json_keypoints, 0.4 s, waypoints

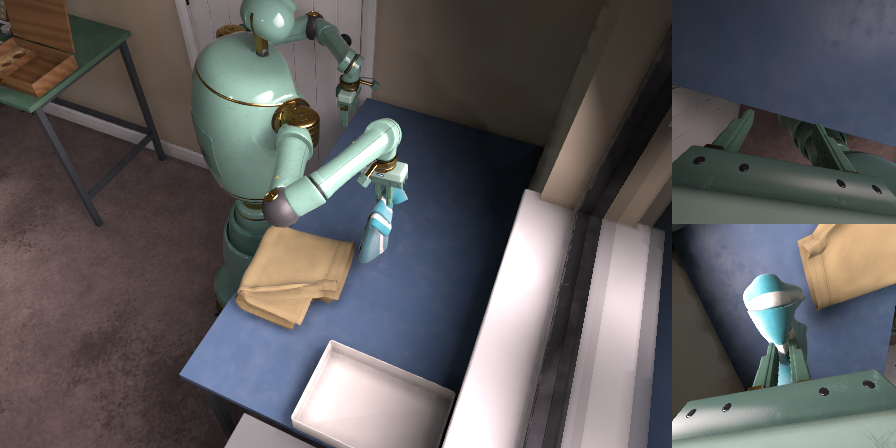R 176 -523 308, 5 -8 -100, -59 80 -10, 15. L 369 -18 149, 0 -1 -100, -76 -65 1, 81. Base. Camera -391 -1271 1338, 31 55 -77, 87 -49 0
{"right": {"points": [169.7, -513.2, 427.5, 186.5, -537.3, 309.9, 165.7, -509.0, 306.4]}, "left": {"points": [369.2, -16.7, 269.3, 330.3, -50.0, 149.7, 407.2, 14.9, 149.0]}, "base": [0.0, 0.0, 0.000]}

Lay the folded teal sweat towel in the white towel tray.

{"right": {"points": [167.3, -514.7, 427.3, 183.5, -537.3, 309.5, 164.8, -511.9, 306.3]}, "left": {"points": [367.4, -18.1, 270.0, 328.8, -51.2, 150.2, 405.7, 13.7, 149.7]}, "base": [-50.8, -37.1, 0.000]}
